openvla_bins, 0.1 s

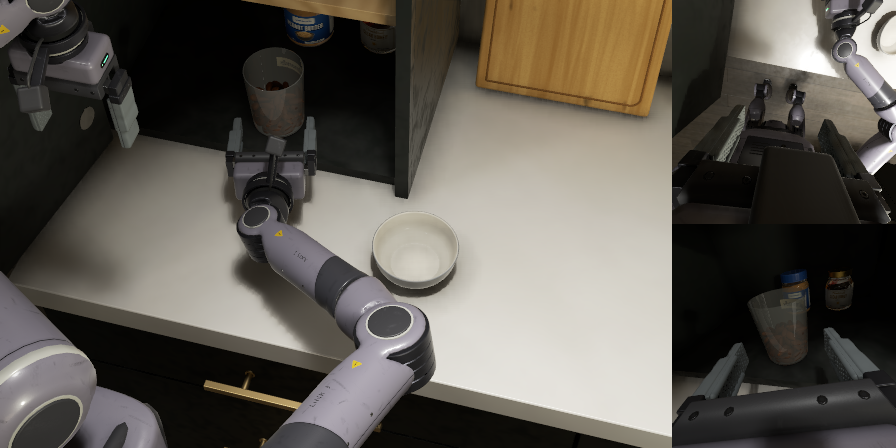R -89 -136 1617, 2 -72 70, 100 -1 -4, 94. L -275 -110 1224, 4 59 80, 96 20 -20, 94. Camera 1286, -4 -60 -80

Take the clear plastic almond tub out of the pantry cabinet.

128 123 135 128 128 128 255 128 128 128 128 128 128 255
